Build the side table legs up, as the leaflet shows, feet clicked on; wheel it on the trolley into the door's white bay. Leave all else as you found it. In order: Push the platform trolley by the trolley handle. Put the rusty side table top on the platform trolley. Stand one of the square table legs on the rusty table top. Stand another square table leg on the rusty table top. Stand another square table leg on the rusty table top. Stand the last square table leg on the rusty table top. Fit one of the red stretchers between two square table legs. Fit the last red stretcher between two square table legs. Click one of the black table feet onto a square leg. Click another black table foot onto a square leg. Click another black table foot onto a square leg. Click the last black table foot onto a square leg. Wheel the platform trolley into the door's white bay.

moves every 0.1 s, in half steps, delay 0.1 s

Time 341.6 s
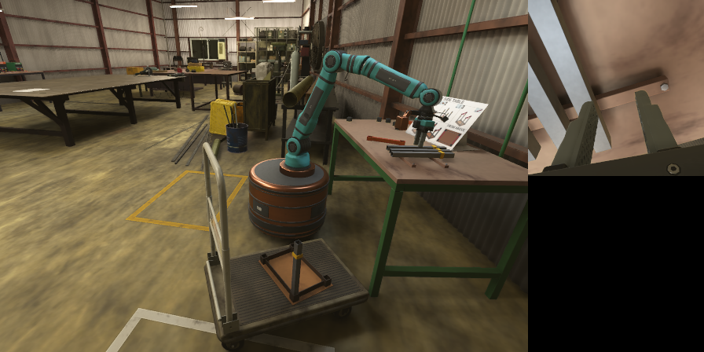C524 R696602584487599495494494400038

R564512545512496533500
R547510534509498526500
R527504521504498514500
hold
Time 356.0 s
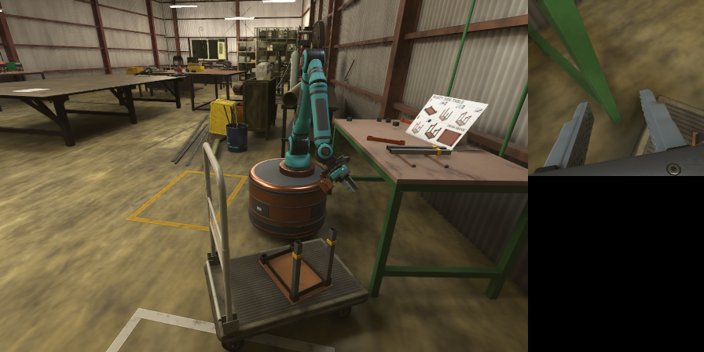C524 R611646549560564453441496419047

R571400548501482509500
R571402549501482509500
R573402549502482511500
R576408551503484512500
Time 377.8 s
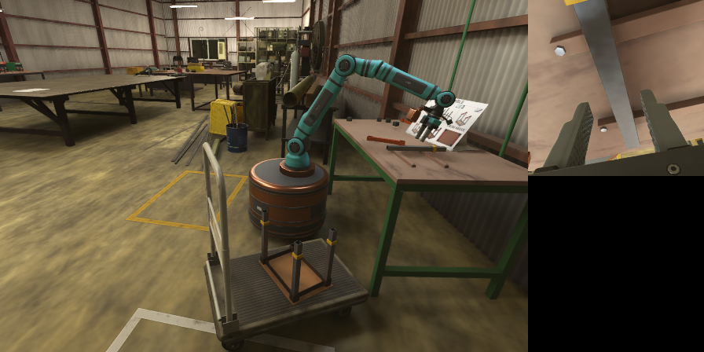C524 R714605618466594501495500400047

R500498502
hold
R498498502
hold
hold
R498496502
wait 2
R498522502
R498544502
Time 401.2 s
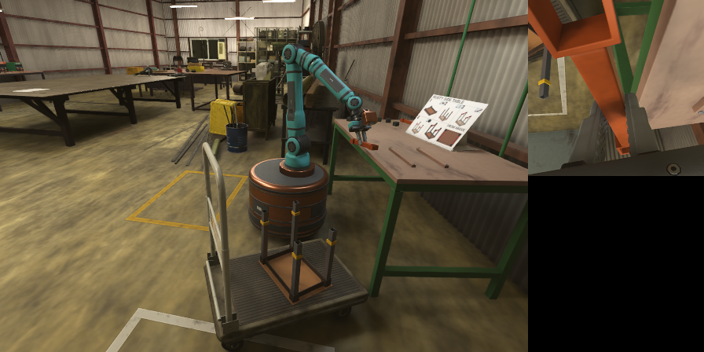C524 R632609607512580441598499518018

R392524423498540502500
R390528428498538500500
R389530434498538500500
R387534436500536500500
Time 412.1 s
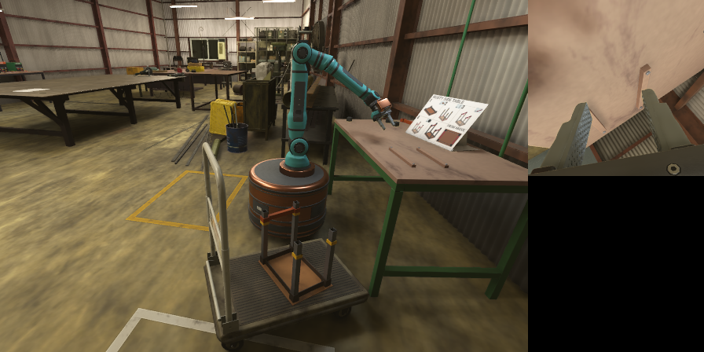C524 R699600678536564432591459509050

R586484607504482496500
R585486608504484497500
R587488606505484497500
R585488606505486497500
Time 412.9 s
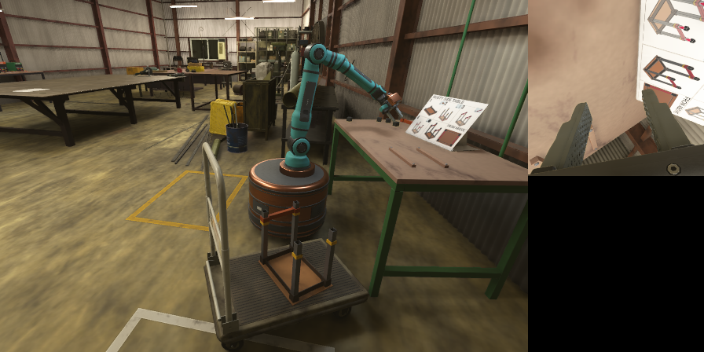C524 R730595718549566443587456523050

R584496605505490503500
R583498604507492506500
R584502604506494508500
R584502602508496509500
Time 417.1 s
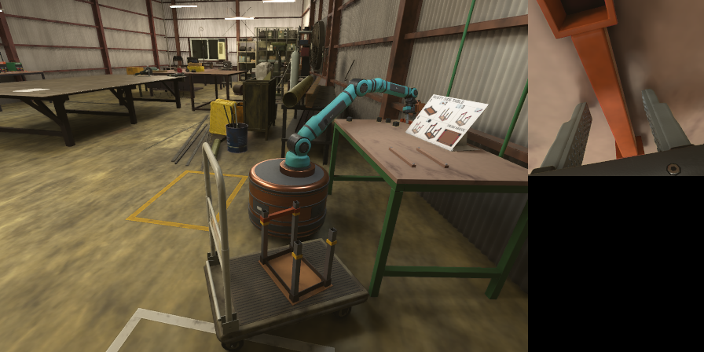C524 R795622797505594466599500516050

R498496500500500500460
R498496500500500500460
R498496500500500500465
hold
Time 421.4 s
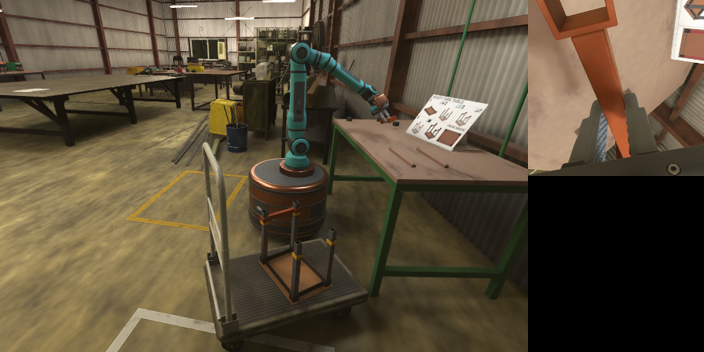C524 R698594689543565437585448504018

R423500388498516502500
R423500390498516502500
R423500390498516504500
R422500389498516504500
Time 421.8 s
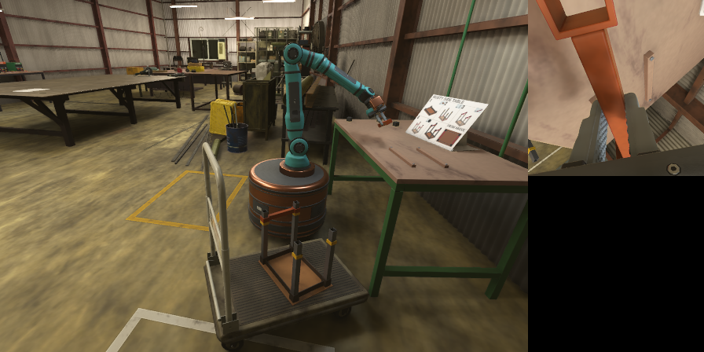C524 R684595669536565433586449497018

R421500389498518504500
R421500391498518504500
R422500390498518504500
R421500390498516504500
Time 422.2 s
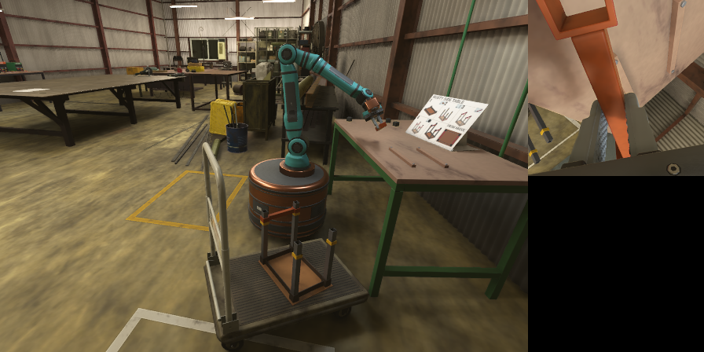C524 R671596651528566430586451489018

R422500390499518504500
R421500389498518502500
R420502391499518504500
R420504391499516504500
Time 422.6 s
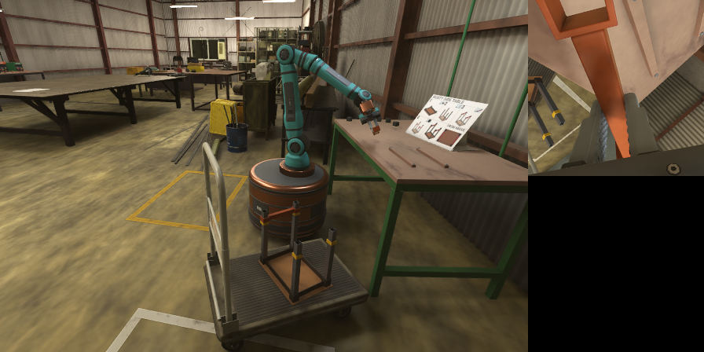C524 R655597628519566427586453479018

R420506392501516504500
R419510391501516504500
R418512393499516504500
R419516394499516504500
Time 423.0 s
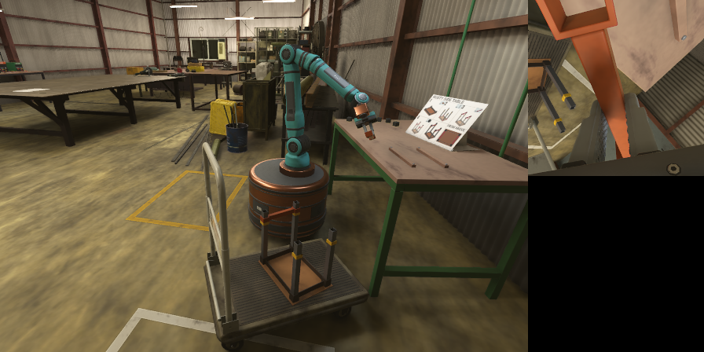C524 R642599611511567427585455472018

R419520395501516504500
R420524396502516506500
R420526394504516505500
R421530395504516505500
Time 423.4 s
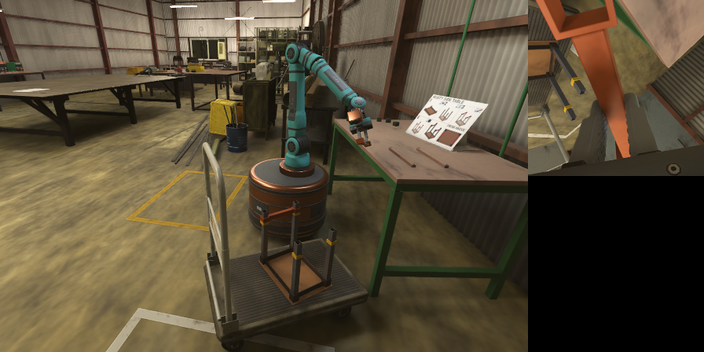C524 R626604589502569427582458462018

R422532395504516505500
R424536397504514504500
R427538396506514503500
R426542397507514505500
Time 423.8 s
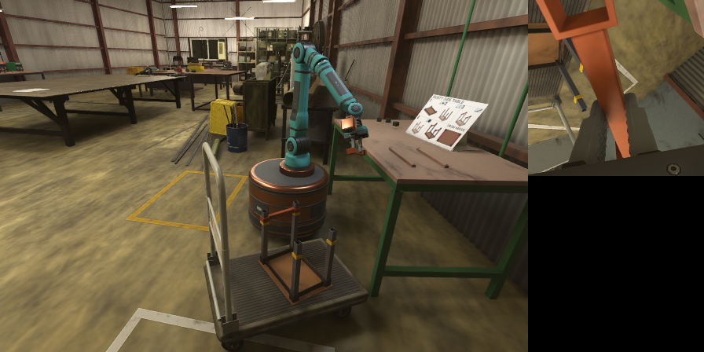C524 R613610573495571430580461454018

R428544399508516505500
R429548398509516506500
R429550401511516505500
R429550401512516504500
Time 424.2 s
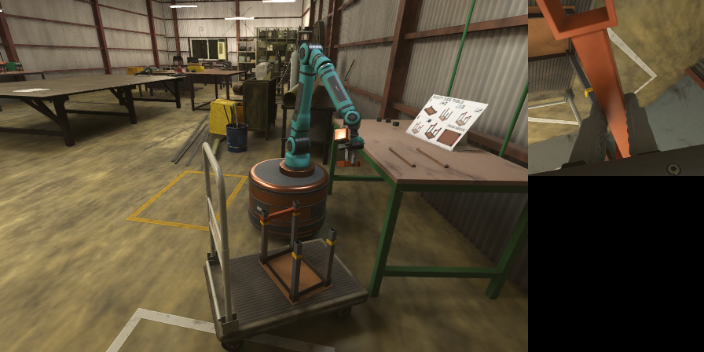C524 R600619554486575435576466445018

R429552403512516503500
R430554403512516503500
R430556402514516504500
R429554403517516504500
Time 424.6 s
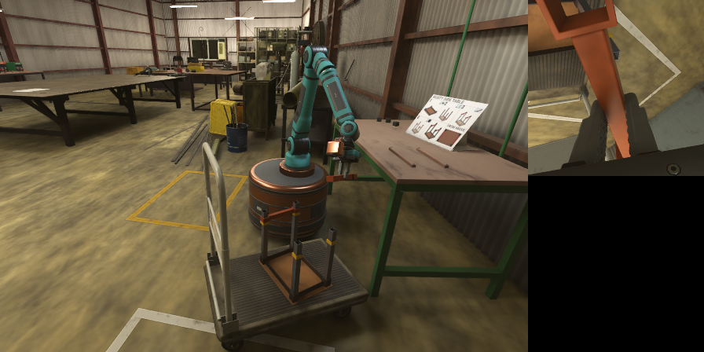C524 R586631534478580445570474433018

R430554404518516502500
R431554404518518501500
R431554406520518502500
R431554409521518500500
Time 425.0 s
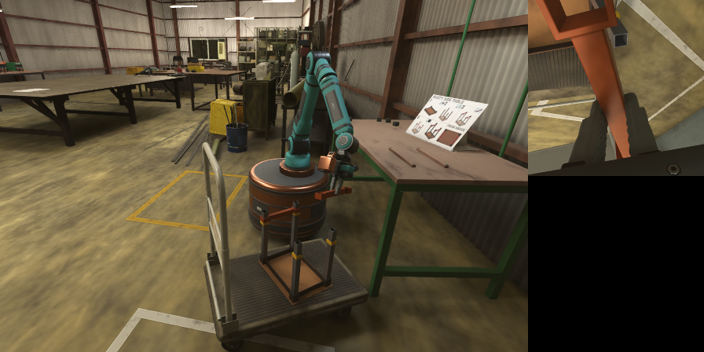C524 R573642516472586458562483423018

R431556411521516499500
R431560412522516497500
R436564418522516496500
R445572432519514496500
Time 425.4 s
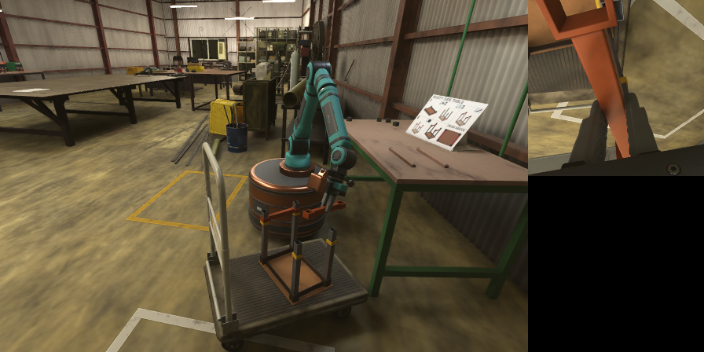C524 R562652502469591473555493416018

R458576447517510496500
R475570471
R488556489
R497532498
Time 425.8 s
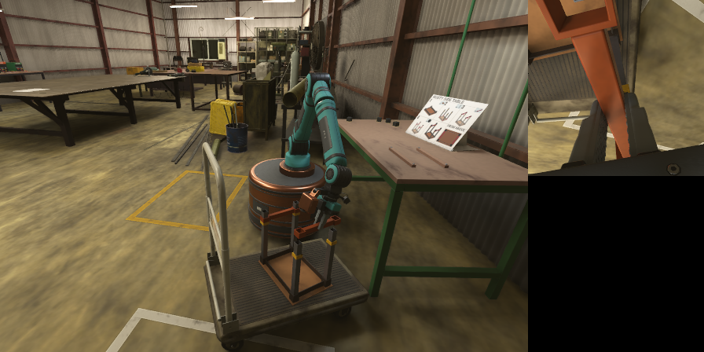C524 R555667493470594484550501413018

hold
hold
R499496502
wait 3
R501496503
hold
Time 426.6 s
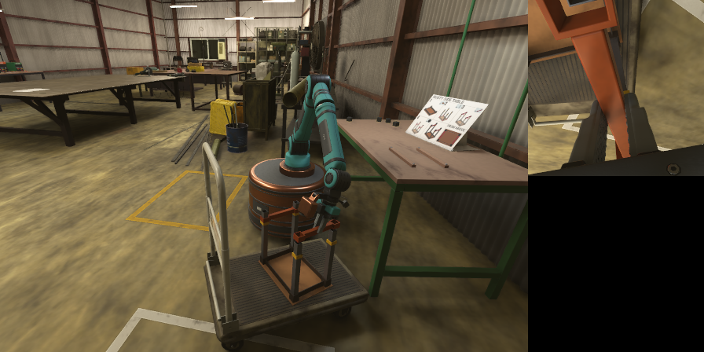C524 R555669493470594483550500413018

hold
hold
R496506502
R494514503
R494518503
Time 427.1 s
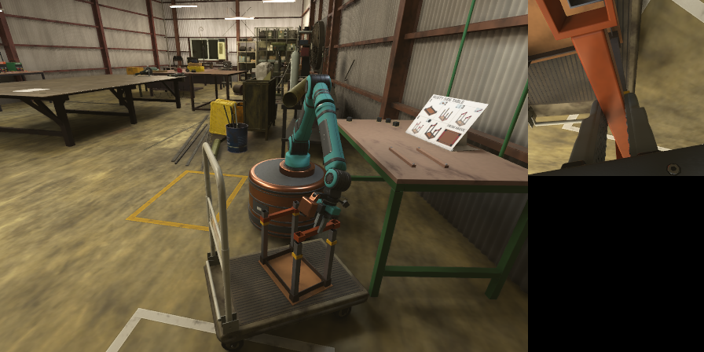C524 R555670493470594483550500413018

R496516502499500502500
R499512502
R499512502
R499512502
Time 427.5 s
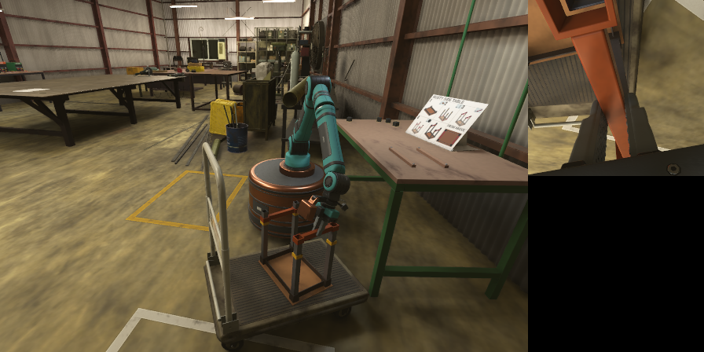C524 R554673493469594483550500413018

R499512502
R499508502
hold
hold
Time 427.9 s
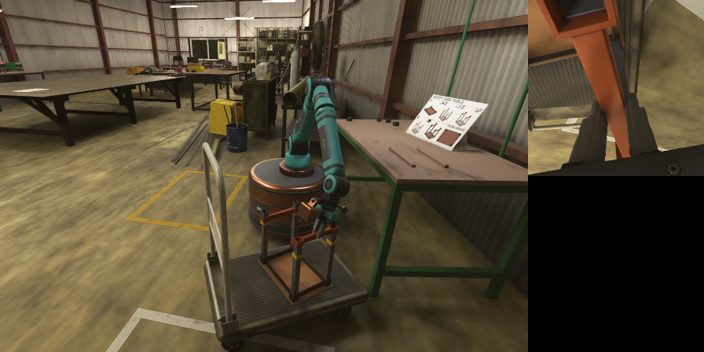C524 R554676493469594483549500413018

hold
R499514502
R499532502
R499546502
R499546502
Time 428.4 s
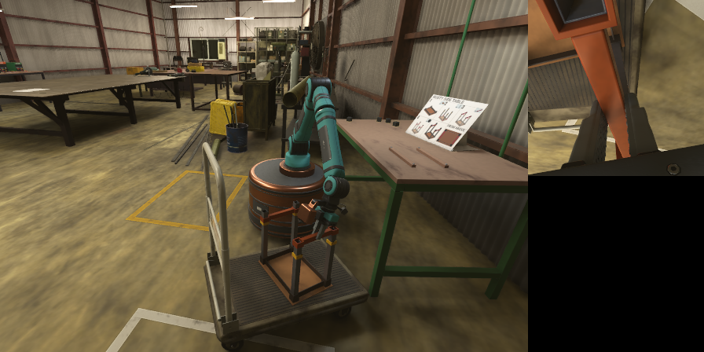C524 R554680493469594483549500413018

R499536502
R499524502500498500500
R499512502
hold
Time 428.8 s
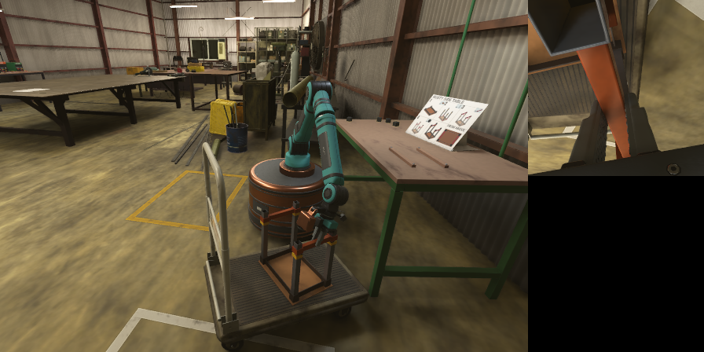C524 R554686493469594483549500413018

hold
hold
R499496502500500500537
hold
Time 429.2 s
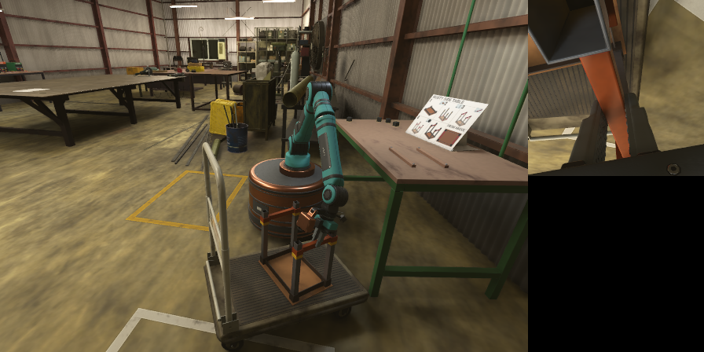C524 R554687493470594483549500413018

hold
R498496499500498500500
hold
hold
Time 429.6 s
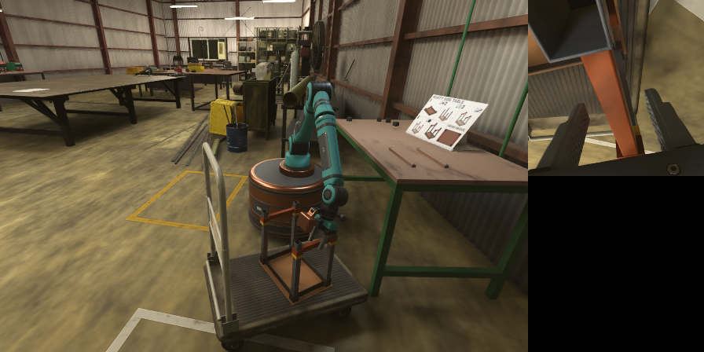C524 R554687493470594483550500413055

R501494503
R504474505
R508448507500500500505
R511418509
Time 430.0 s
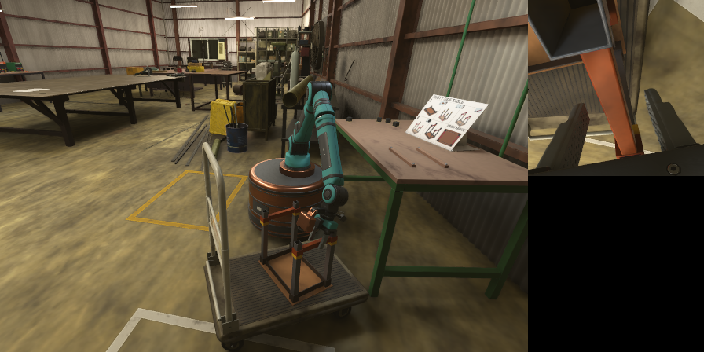C524 R555686493470594483550500413055

R516402512
R528392523497494498500
R541392537491486495500
R554400557488476493500
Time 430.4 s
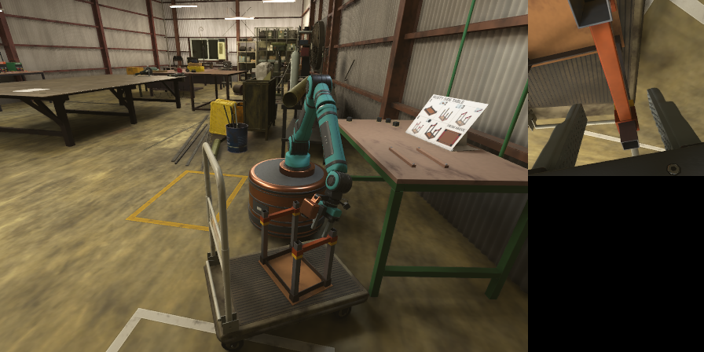C524 R558670495470594482551500414060

R563412573484470492500
R570426582483466493500
R573432586483464492500
R574436589484464491500
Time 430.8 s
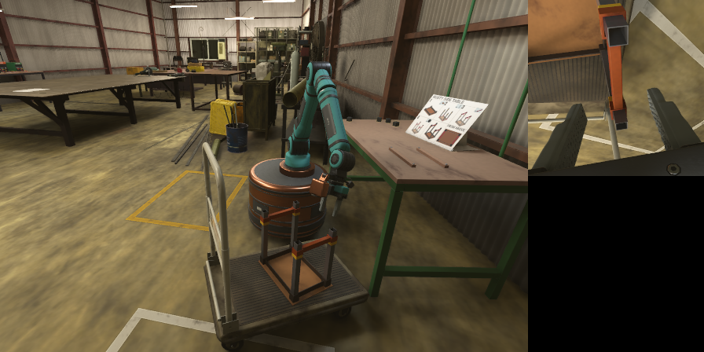C524 R569653507478592469565490424060

R571434591484466493500
R571436592486468494500
R572436591488468495500
R572438591489468495500
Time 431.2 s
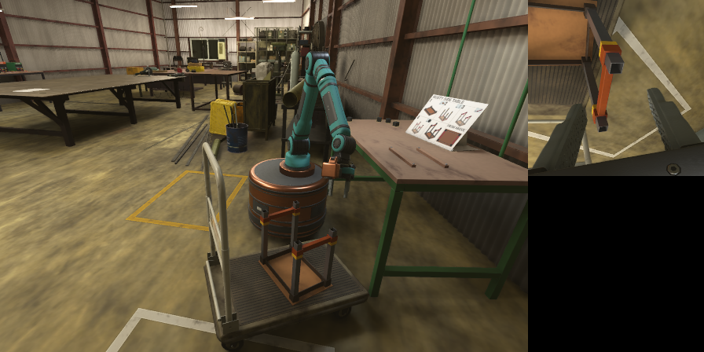C524 R583642524490589456579480442060

R573438593491468497500
R575438593491468496500
R575440594491468496500
R575442596492468497500
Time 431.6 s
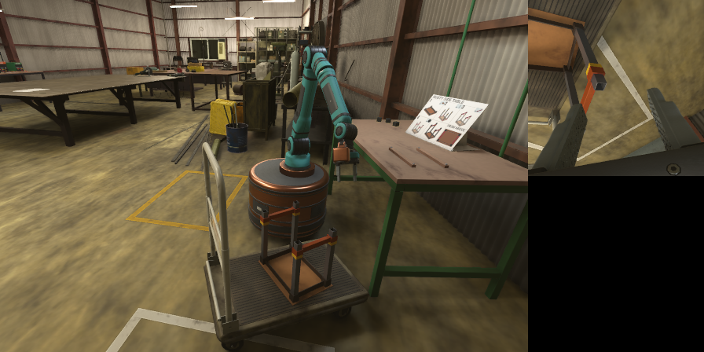C524 R598629543503585448590475463060

R573444598494470496500
R574446600494470495500
R576448600495468495500
R577452602493468497500
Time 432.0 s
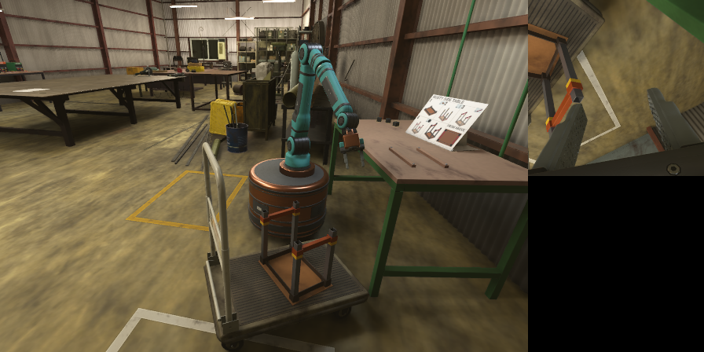C524 R610620558513583446594472480060

R577454603493468497500
R577454605493466495500
R577456607494466494500
R579460607494466494500
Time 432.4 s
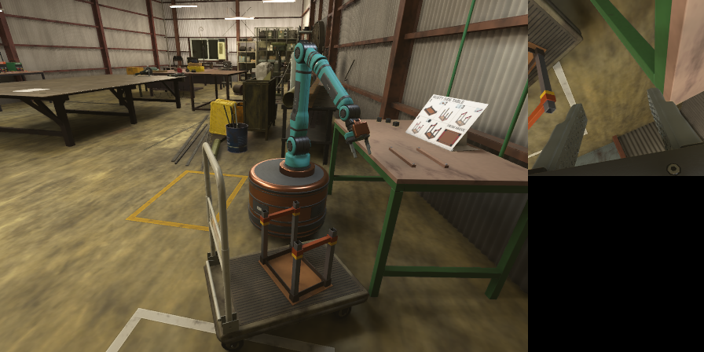C524 R624612577525580446596471501060

R579462608494466494500
R579464609495464493500
R580464608493464495500
R580466610493464494500
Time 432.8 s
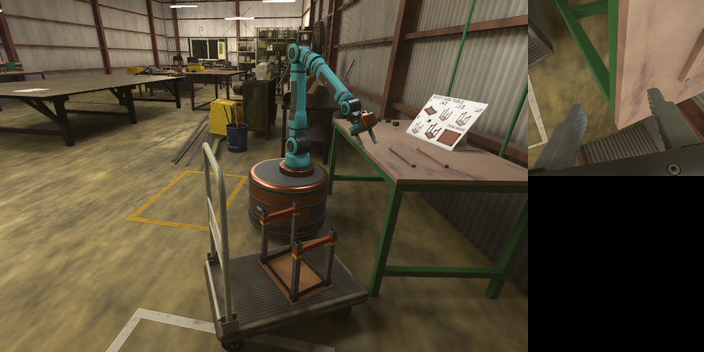C524 R640605599541576450591468526060

R580470611494464494500
R579470612496462494500
R579474612495462496500
R580474615496462495500
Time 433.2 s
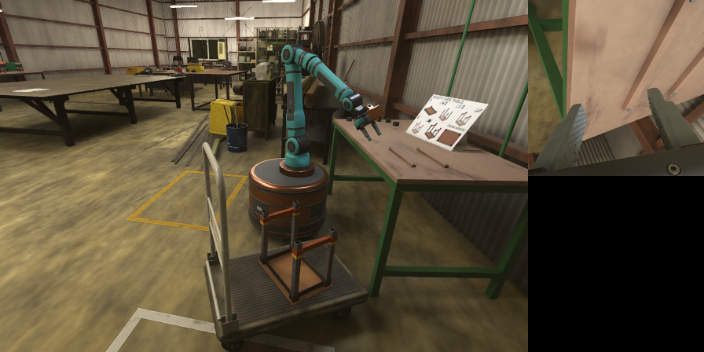C524 R655600619553573457582468547060

R579476616496460495500
R578478616496460495500
R575480617495460496500
R574484620496460496500
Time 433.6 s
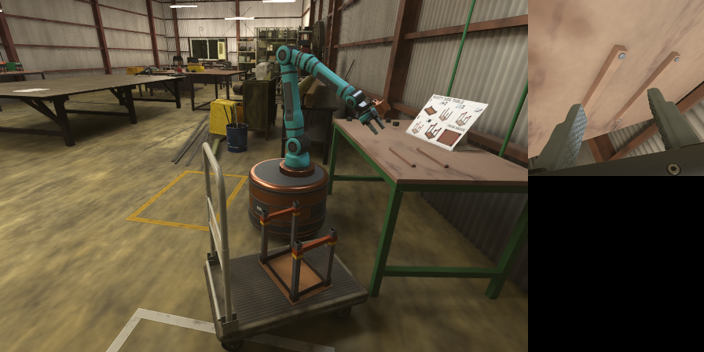C524 R667596638562571467570469564060

R572486622496460496500
R567488624496460495500
R565490626496460495500
R560494628495460496500
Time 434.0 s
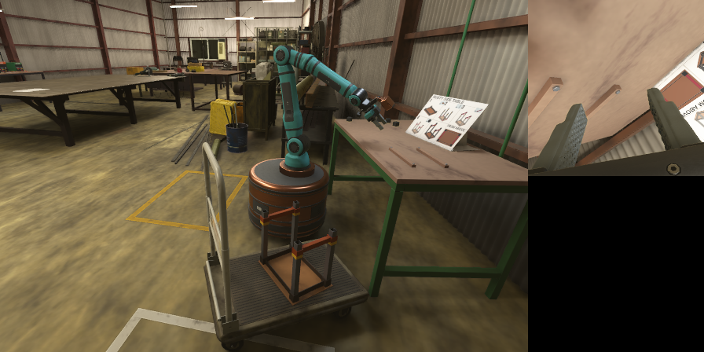C524 R680595659570569480552471580060

R559496627496462497500
R556498628496462497500
R554498629497462497500
R553500632495460497500
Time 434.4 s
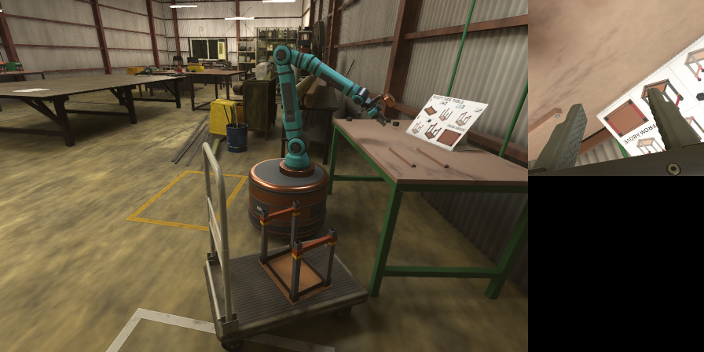C524 R691594682574567495531473591060

R552502631495460497500
R549504633495462497500
R548504631495462497500
R546504631494462496500
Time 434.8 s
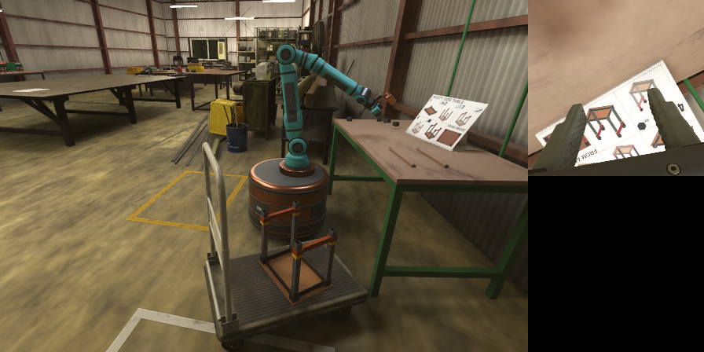C524 R700595706574566510508477597060

R547504631494462498500
R547506632494462498500
R547508633496462498500
R546506633496462497500
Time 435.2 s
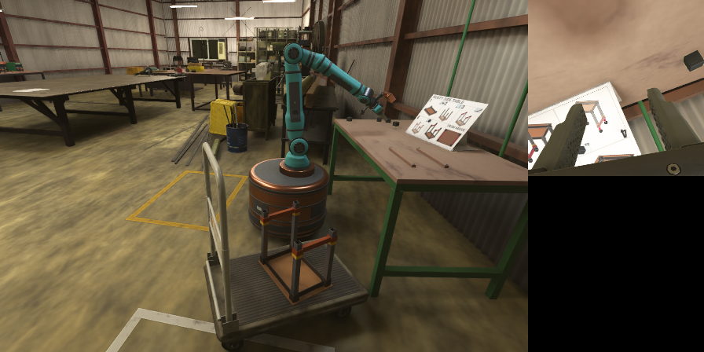C524 R710597733571566525482483597060

R545508631495462497500
R544506631495462496500
R544508630495462496500
R545508631495462496500
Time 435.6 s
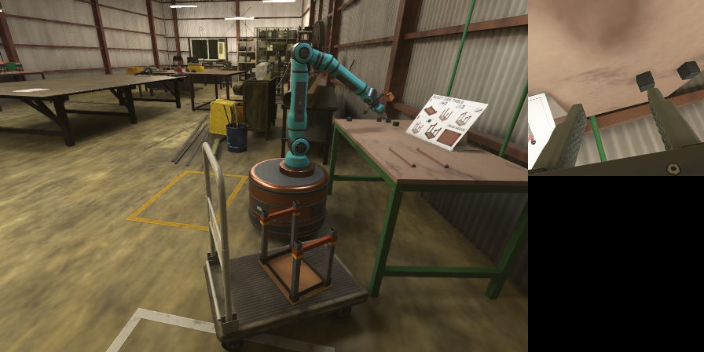C524 R717599753565566536462487592060

R544510630495462497500
R543510632495462497500
R543510629496462495500
R542510629496464495500
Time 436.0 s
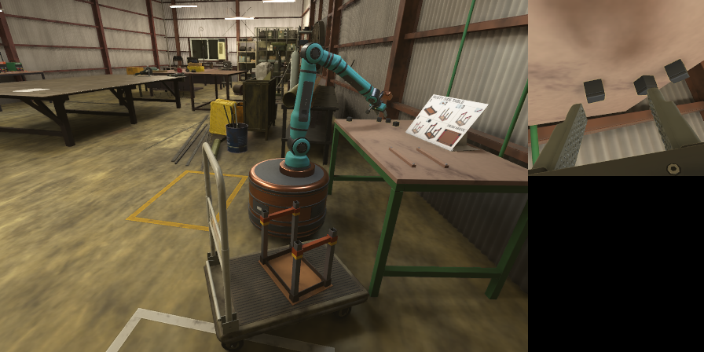C524 R726601780556567549439493579060

R543510628497464495500
R543510628497462494500
R541512625497462494500
R535510607498468494500
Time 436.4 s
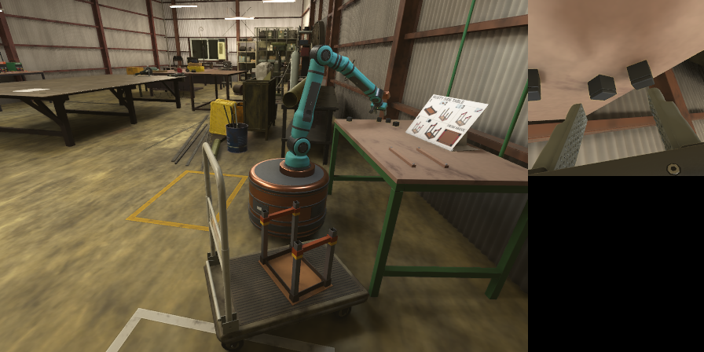C524 R733604803545567558423497563060

R528506582499476496500
R514500549501486497500
hold
R500496504
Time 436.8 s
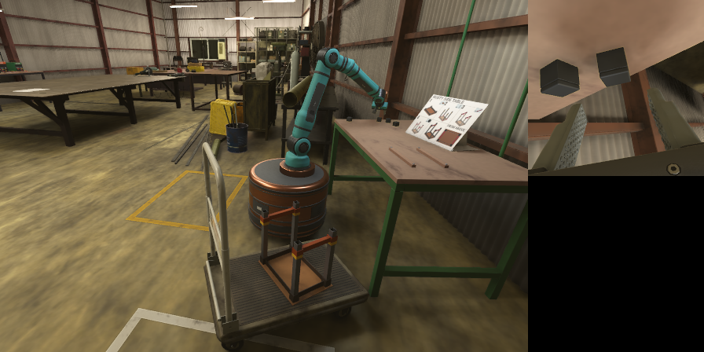C524 R738606817539567563415500552060

hold
hold
R506522510
R513544522
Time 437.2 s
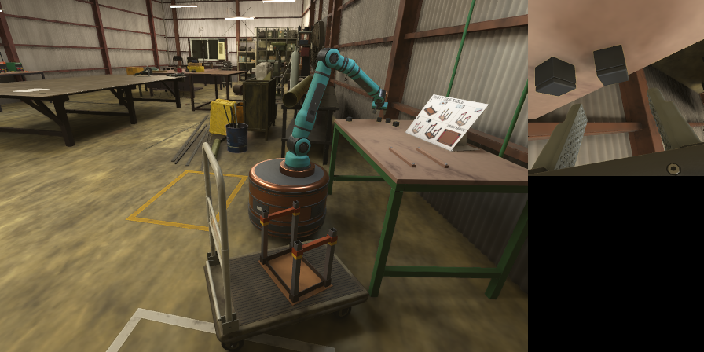C524 R738606817539567563415500552060

R518558529500498500500
R516548526
R510534517
R507526512
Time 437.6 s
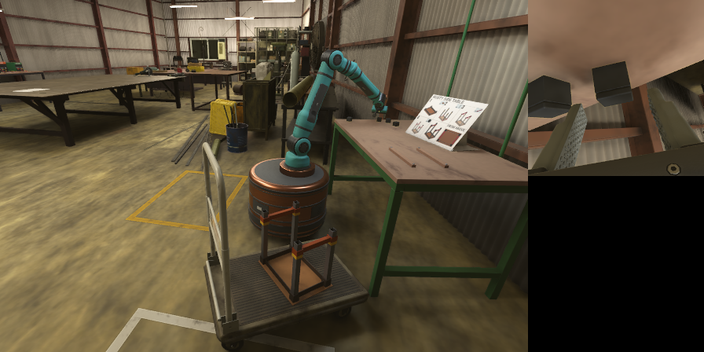C524 R741615822538567564414500551060

R506524510
R506522510
R504512507
hold
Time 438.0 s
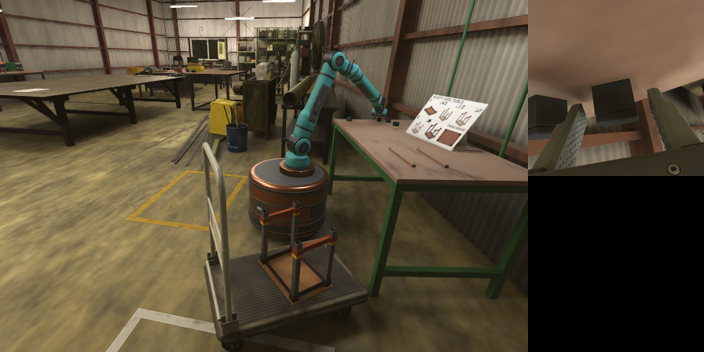C524 R742620824538567564414500551060

R497498499
R497498499500500500460
R499498498500500500460
R499496498500500500460
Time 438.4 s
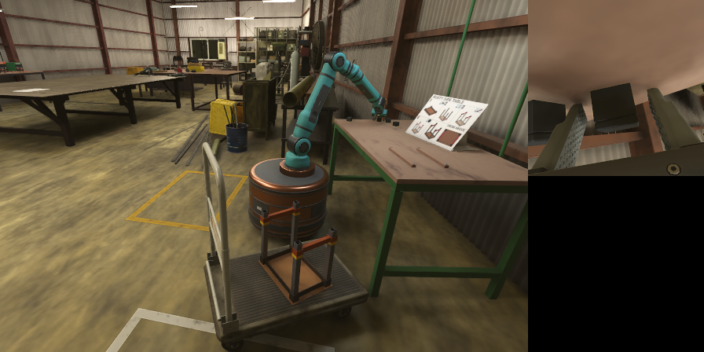C524 R743621825538567564414500551039

R499496498500500500461
hold
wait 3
R499492498
R499472498
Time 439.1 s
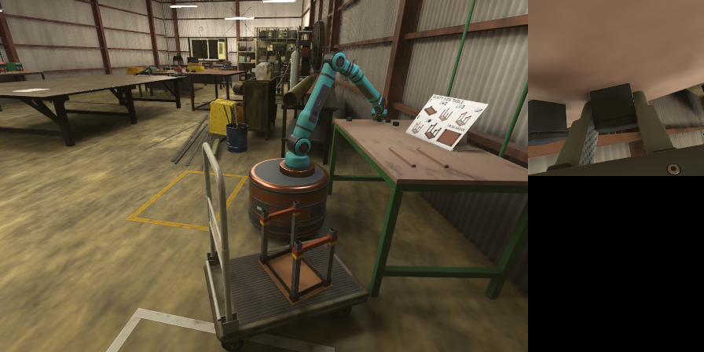C524 R743621825538567564414500551033

R498450497
R496432498
R496432498
R497452499
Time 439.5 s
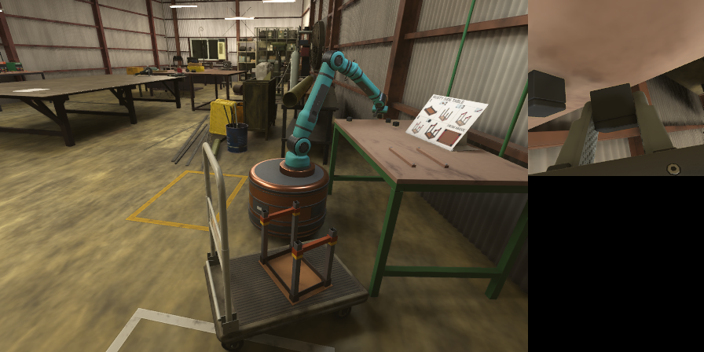C524 R742611825538567564414500551033

R500476500
hold
hold
hold
hold
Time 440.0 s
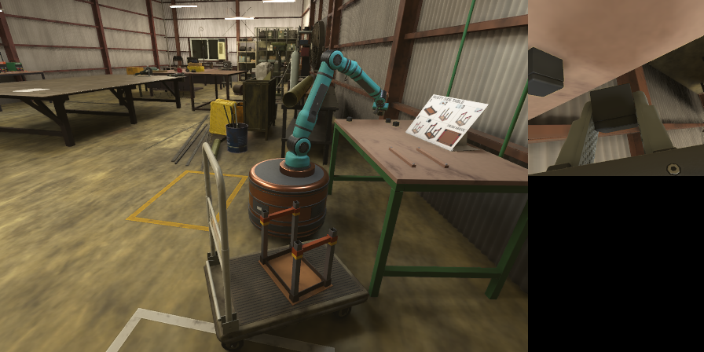C524 R743608825538567564414500551033

hold
R498496497
hold
R496496498
R496498498
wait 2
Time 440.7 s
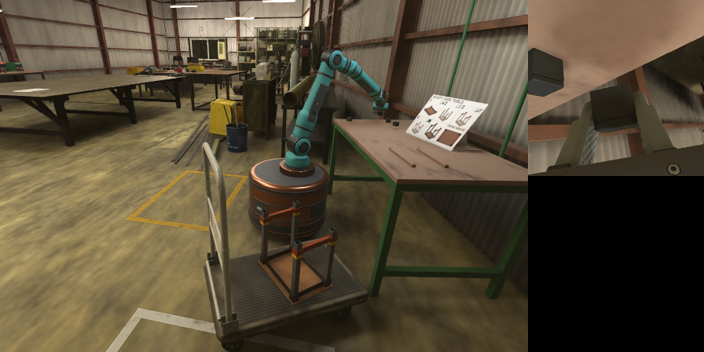C524 R742608825538567564414500551033

R499496498
R493492484500506500500
R481488453498514501500
R467480419498524504500
R458478394496532505500
